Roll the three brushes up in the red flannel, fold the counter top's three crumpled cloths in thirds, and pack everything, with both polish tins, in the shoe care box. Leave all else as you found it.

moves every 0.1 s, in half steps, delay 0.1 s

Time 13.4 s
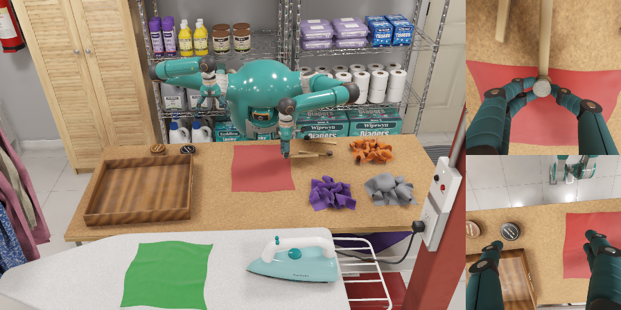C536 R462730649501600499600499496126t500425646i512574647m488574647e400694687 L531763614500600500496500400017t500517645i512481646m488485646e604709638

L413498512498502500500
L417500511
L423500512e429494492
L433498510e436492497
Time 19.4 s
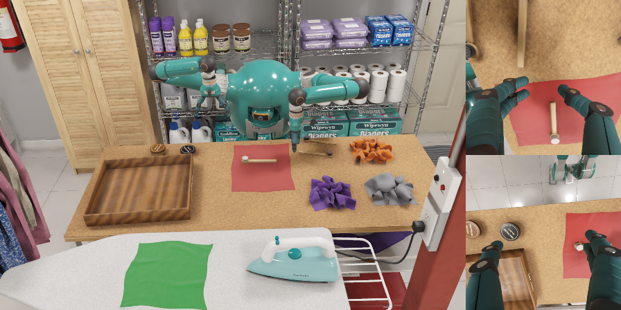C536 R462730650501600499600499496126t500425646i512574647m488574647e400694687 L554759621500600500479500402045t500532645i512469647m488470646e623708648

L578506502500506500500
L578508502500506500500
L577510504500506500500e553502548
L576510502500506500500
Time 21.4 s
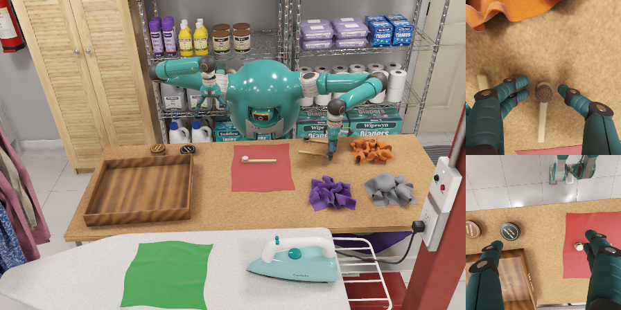C536 R462730650501600499600499496126t500425646i512574647m488574647e400695687 L591773622500600500471500404045t500532645i512469647m488470646e648714671

Lt500496500i500504500m500503500
Li500505500m500504500
Lt500496500
Lt500496500i500505500m500504500
Lt500496500i500505500m500504500
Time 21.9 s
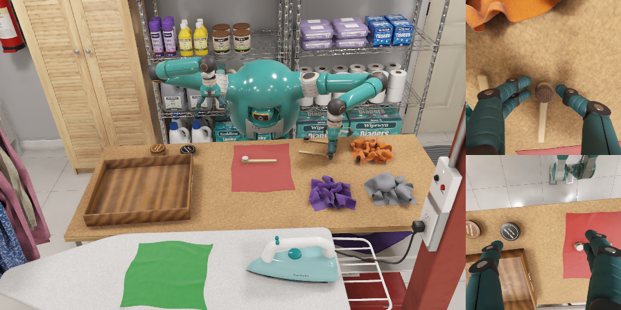C536 R462730650501600499600499496126t500425646i512574647m488574647e400695687 L591773622500600500471500404037t500527645i512474646m488473646e648714671

Lt500496500i500505500
Lt500496500i500505500m500504500
Lt500496500i500505500
Lt500496500i500505500m500503500
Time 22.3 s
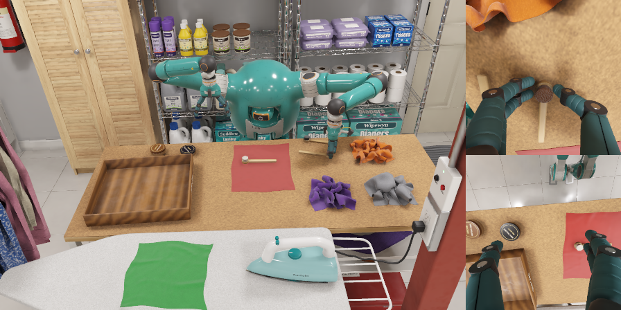C536 R462730649501600499600499496126t500425646i512574647m488574647e400695687 L591773622500600500471500404027t500523645i512480646m488478646e648714671

Lt500496500i500505500m500503500
Lt500496500i500505500m500503500
Lt500501500i500505500m500499500
Li500505500
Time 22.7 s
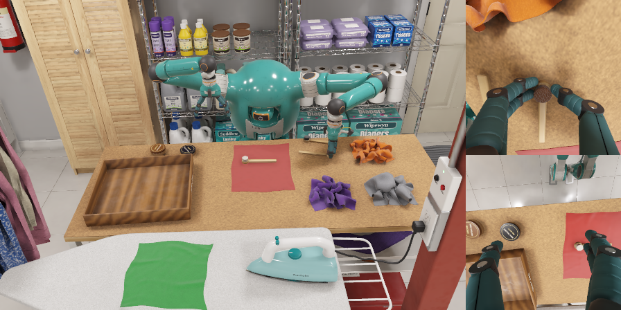C536 R462730650501600499600499496126t500425646i512574647m488574647e400695687 L591773622500600500471500404021t500521645i512486647m488478646e648714671

Li500505500m500499500
Li500505500
Li500505500
Li500505500
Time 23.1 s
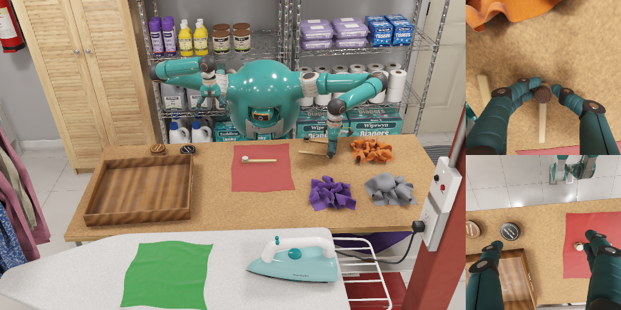C536 R462730650501600499600499496126t500425646i512574647m488574647e400695687 L591773622500600500471500404020t500522645i512491647m488478646e648714671

Li500505500
Lt500498500i500502499m500501500
Lt500494498i500503498m500504499
hold
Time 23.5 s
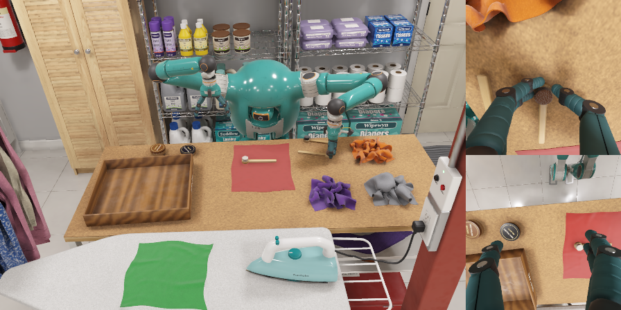C536 R462730649501600499600499496126t500425646i512574647m488574647e400695687 L591773622500600500471500404015t500519645i512495646m488479646e648714671

Lt500496499
hold
Lm500504500
Li500501500
L500498500t500498499m500504499
L496490501t500497499
L494480499500498500500i500501500m500504499
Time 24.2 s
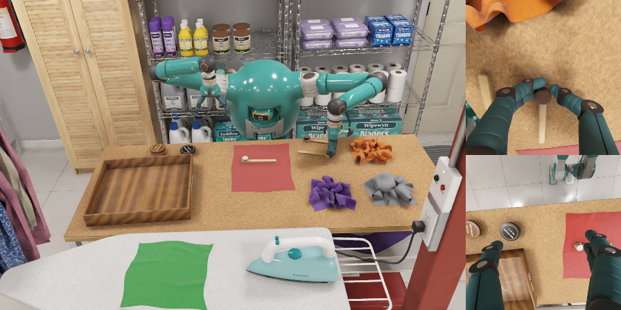C536 R462730649501600499600499496126t500425646i512574647m488574647e400695687 L591772623500600500471500404012t500518644i512496645m488480646e648714671

L492474500500496500500t500497499
L490472500t500496499i500502499m500504499
L492472500500496500500
L492474500m500505499
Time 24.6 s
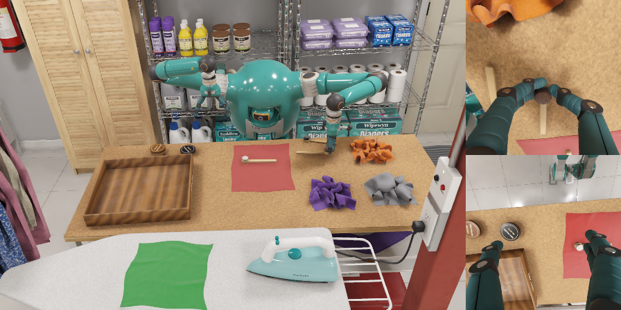C536 R461730650501600499600499496126t500425646i512574647m488574647e400695687 L589766623500600500473500404010t500516644i512498644m488480646e647712670

L496484499i500501500
Lt500499500i500500501m500504499
Lt500499500i500500501
Lt500498500i500502500m500501500
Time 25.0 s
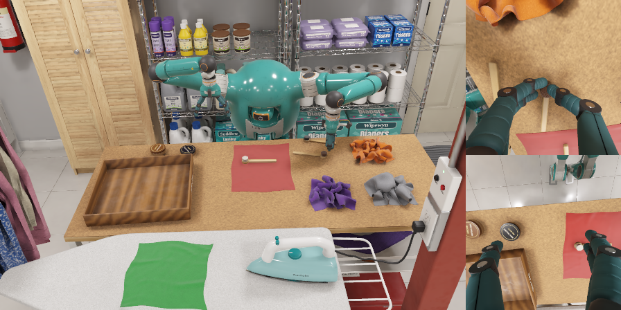C536 R462730649501600499600499496126t500425646i512574647m488574647e400695687 L588764622500600500474500403006t500514644i512498645m488484645e646712669

Lt500499502i500498502m500502502
Lt500499502
Lt500499502m500503501
Lt500496501m500505500
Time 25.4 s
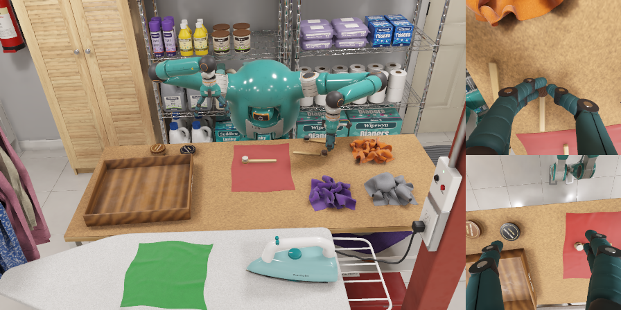C536 R462730649501600499600499496126t500425646i512574647m488574647e400695687 L588764622500600500474500403004t500513646i512496647m488487647e646712669

Lt500501500i500491500m500501500
L494500501t500510500i500483500m500492500e498492500
L488500502500498500500t500519500i500477500m500482500
L486500503t500518500i500480500m500482500
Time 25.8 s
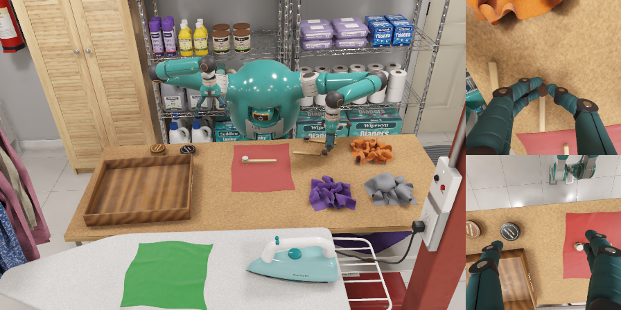C536 R462730650501600499600499496126t500425646i512574647m488574647e400695687 L587764623500600500475500403020t500520646i512483647m488482647e646711669

L488502502500498500500i500486500
L488502502
L489500504
L491500504500498500500
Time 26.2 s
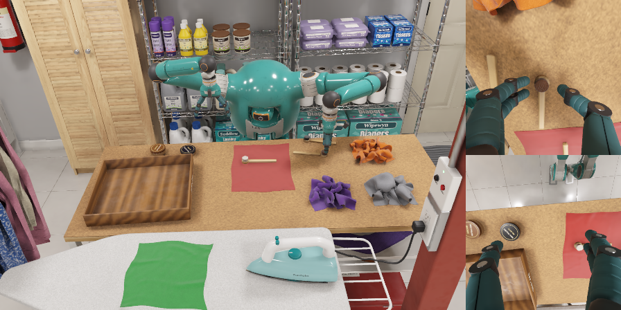C536 R462730649501600499600499496126t500425646i512574647m488574647e400695687 L585765623500600500475500403045t500532646i512470647m488469647e645711668

L492502502
L494504501
L494504501500498500500
L496504501
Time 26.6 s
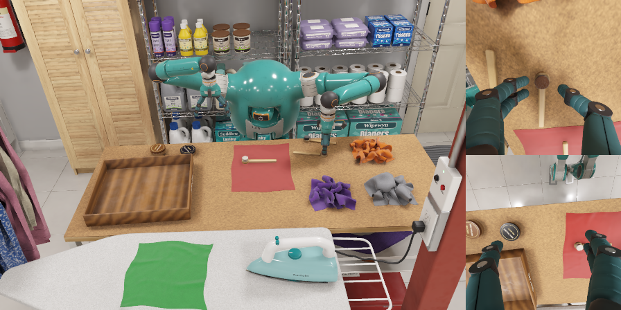C536 R462730649501600499600499496126t500425646i512574647m488574647e400695687 L583765624500600500477500403045t500532646i512469647m488469647e644711667

L498504500
L498506500
L500510500
L500518500
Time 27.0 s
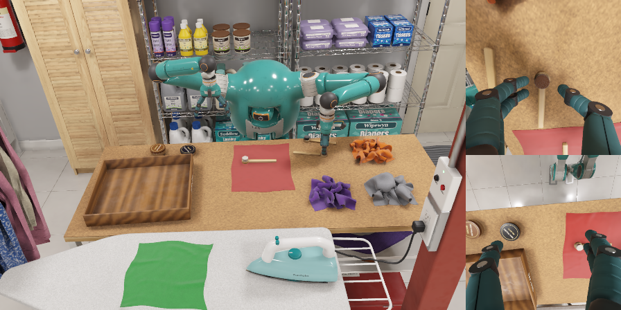C536 R462730650501600499600499496126t500425646i512574647m488574647e400695687 L583767624500600500477500403045t500532646i512469647m488469647e644711666

L500524500
L500528500
L500528500
L500520500
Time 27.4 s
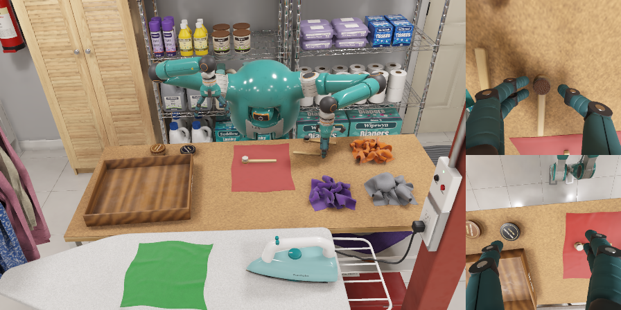C536 R462730649501600499600499496126t500425646i512574647m488574647e400695687 L583772624500600500477500403045t500532646i512469647m488469647e645713666

L500508502
hold
Lt500497500i500503500m500503500
Lt500494500i500505500m500506500
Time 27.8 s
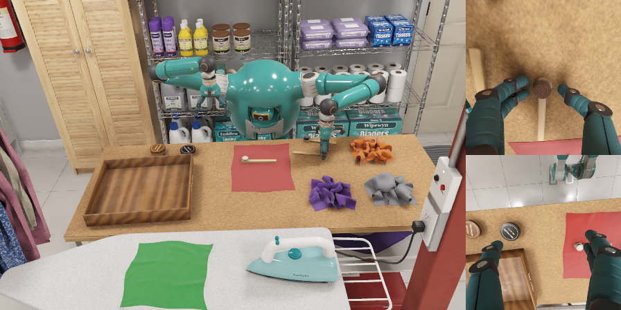C536 R462730650501600499600499496126t500425646i512574647m488574647e400695687 L583773624500600500477500403045t500532646i512470647m488469647e645714666

Li500506500
Lt500494500i500506500m500506500
Lt500494500i500506500m500506500
Lt500494500i500506500m500506500
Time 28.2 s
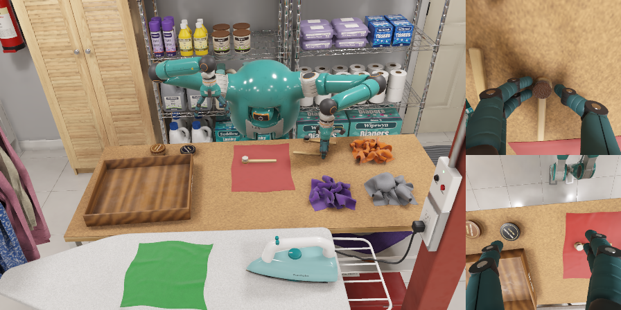C536 R462730650501600499600499496126t500425646i512574647m488574647e400695687 L583773624500600500477500403031t500524646i512476647m488476647e645714666

Lt500494500i500506500m500506500
Lt500494500i500506500m500506500
Lt500499500i500501500m500506500
Lt500497499i500503499m500502499
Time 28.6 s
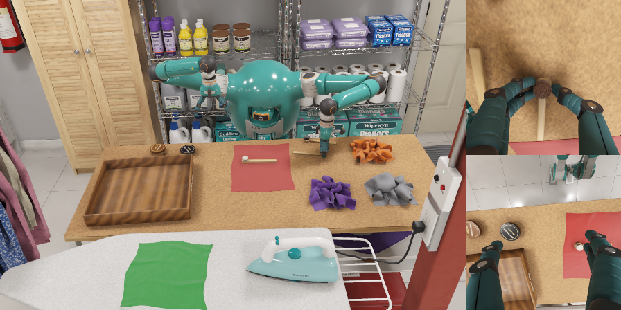C536 R462730649501600499600499496126t500425646i512574647m488574647e400695687 L583773624500600500477500403021t500520646i512480647m488483646e645714666

Lt500493497i500506498m500504498
Lt500488496i500509497m500506497
Lt500490497i500508498
Lt500491497
hold
Li500508497m500504499
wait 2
L500490500
L498478500500498500500
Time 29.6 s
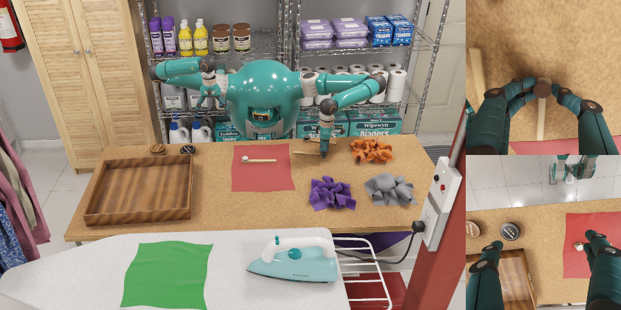C536 R462730649501600499600499496126t500425646i512574647m488574647e400695687 L583772624500600500477500403018t500518645i512481646m488484646e645713666

L498472500t500494498i500506498m500502499
L496472499i500507498m500503499
L494478499t500493497m500504499
L492484500t500492497i500508498
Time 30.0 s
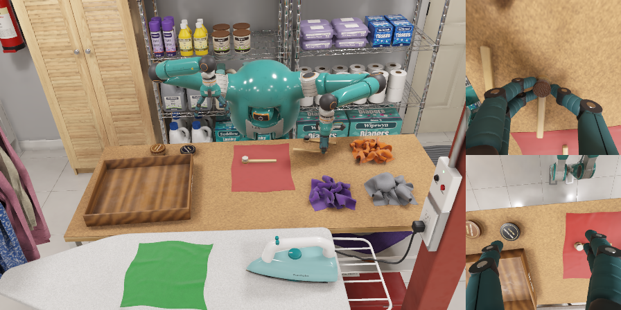C536 R462730650501600499600499496126t500425646i512574647m488574647e400695687 L582766624500600500478500402018t500518645i512481646m488484646e644712666

L484490499500498500500
L471494500500494500500m500505498
L453496498500494500500t500492497i500509497
L434496495500494500500e456488456
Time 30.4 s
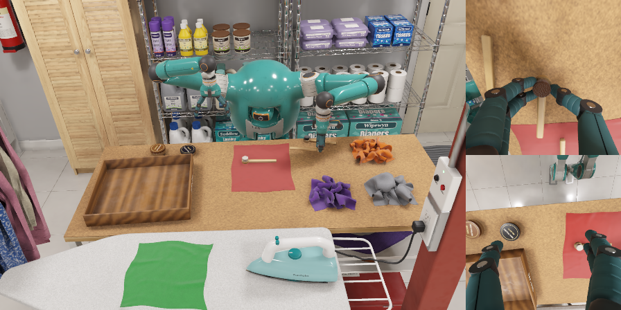C536 R462730650501600499600499496126t500425646i512574647m488574647e400695687 L576765624500600500481500402017t500517645i512481647m488484646e640711661

L417496495500494500500t500491497
L409498495500494500500
L409500495500494500500
L413498494498494500500
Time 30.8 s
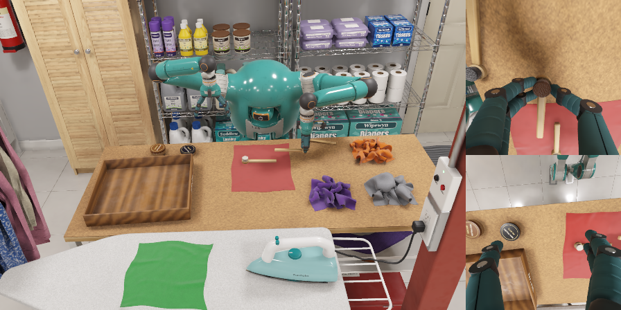C536 R462730649501600499600499496126t500425646i512574647m488574647e400695687 L554765623500600501486501401017t500517645i512481646m488484646e626710649

L423498496498494500500
L436500495500494500500
L450502496500496502500
L463502498
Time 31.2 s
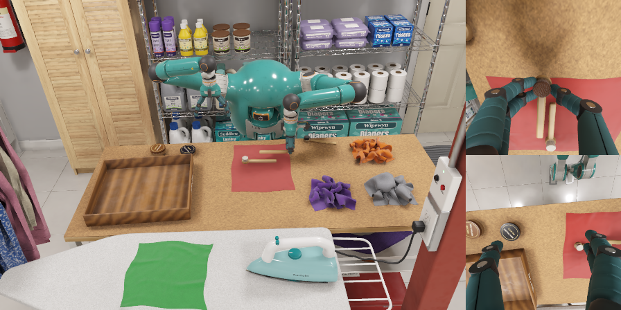C536 R461730649501600499600499496126t500425646i512574647m488574647e400695687 L542765622500600500490500401017t500517645i512481646m488484646e614710642

L469506498
L471508498500498500500
L475512497e478496492
L479514498498498500500i500509497e480496494
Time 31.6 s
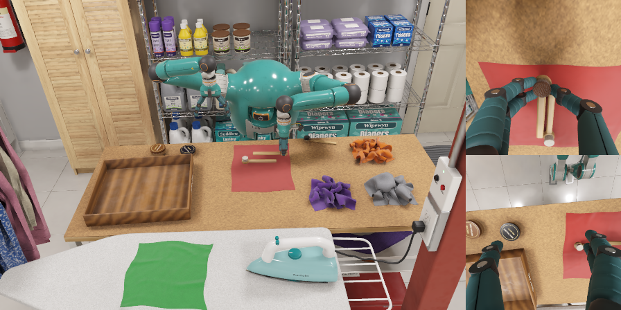C536 R461730649501600499600499496126t500425646i512574647m488574647e400695687 L536766621500600500491500400017t500517645i512481646m488484646e608710640

L485516499e486508493
L490518500e491510494
L494512499
hold
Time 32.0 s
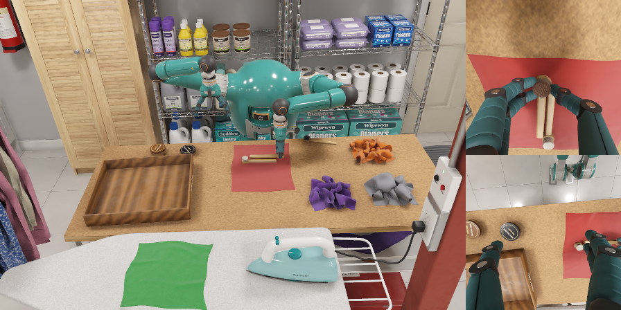C536 R462730649501600499600499496126t500425646i512574647m488574647e400694687 L533770621500600500491500400017t500517645i512481646m488484646e606711639

hold
L502506500500498500500
L502512498
L500516498
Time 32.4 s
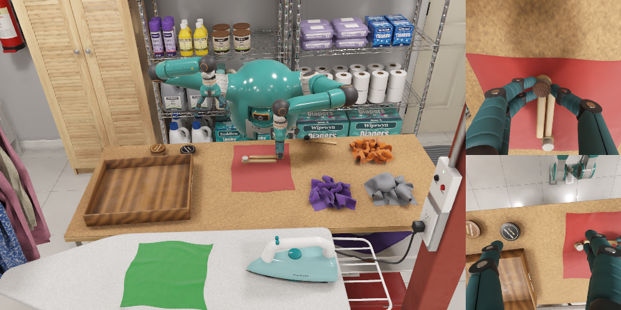C536 R462730649501600499600499496126t500425646i512574647m488574647e400694687 L533771621500600500492500400017t500517645i512481646m488484646e606712638

L500514500500498500500
L500510500
hold
hold
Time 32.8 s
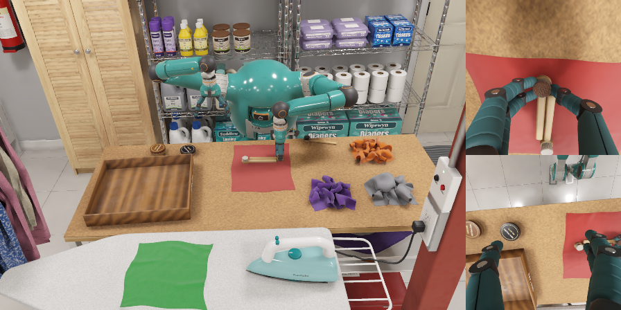C536 R462730650501600499600499496126t500425646i512574647m488574647e400694687 L533773621500600500493500400017t500517645i512482646m488484646e606713638

Lt500493497i500507498m500504499
Lt500498499i500502499m500501499
Lt500501500i500499500m500499500
Lt500502500i500498500m500497500
Lt500503500i500496500m500496500
Lt500504500i500496500m500495500
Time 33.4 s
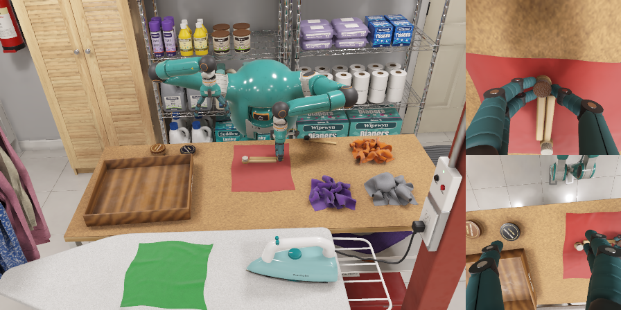C536 R462730650501600499600499496126t500425646i512574647m488574647e400694687 L533773621500600500493500400021t500519645i512480646m488483645e606713638

Lt500513500i500488500m500486501
Lt500512500m500485501
Lt500509500i500493500m500490501
Lt500503500m500497500
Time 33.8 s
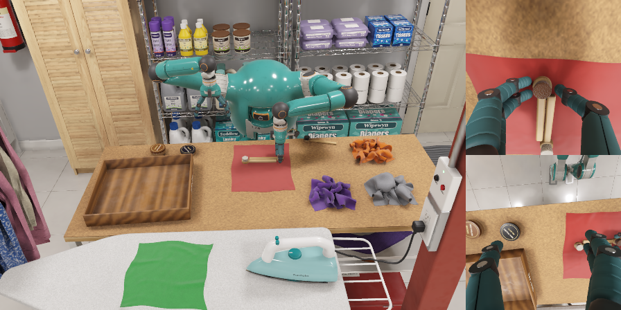C536 R462730650501600499600499496126t500425646i512574647m488574647e400694687 L533773621500600500493500400046t500532645i512469646m488469646e606713638

L500496500
L500482500
L500468500
L500462500
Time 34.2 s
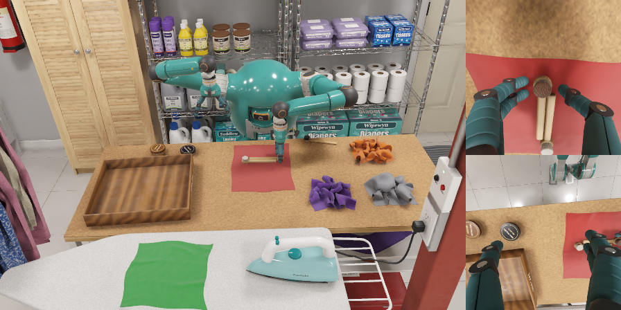C536 R462730649501600499600499496126t500425646i512574647m488574647e400694687 L533769621500600500493500400046t500532645i512469646m488469646e606711638

L500464500
L500476500
hold
hold
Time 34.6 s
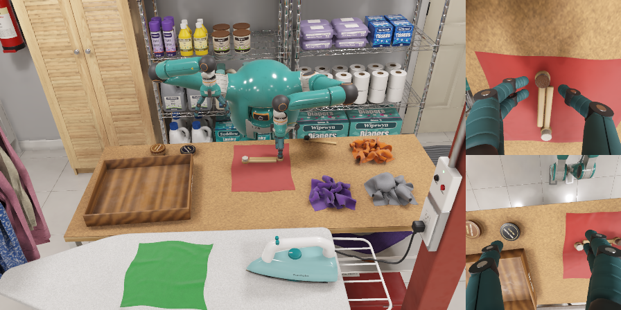C536 R462730650501600499600499496126t500425646i512574647m488574647e400694687 L533764621500600500493500400046t500532645i512469646m488469646e606709639

hold
L527494521500504500500
L554486544500510500500
L564484552500512500500
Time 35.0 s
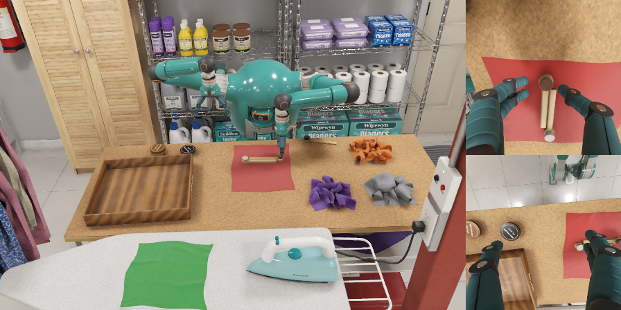C536 R462730649501600499600499496126t500425646i512574647m488574647e400694687 L541762627500600499488499401046t500532645i512469646m488469646e612708642

L560488551502510500500
L553492546502510500500
L548494543502510500500
L544496542502508500500
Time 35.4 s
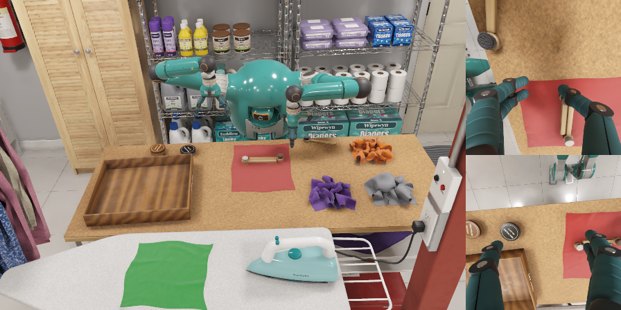C536 R461730649501600499600499496126t500425646i512574647m488574647e400694687 L551761636500600500482500402046t500532645i512469646m488469646e625707649

L541500540500508500500e540492535
L538502537500508500500
L536502537502506500500
L534504536502506500500
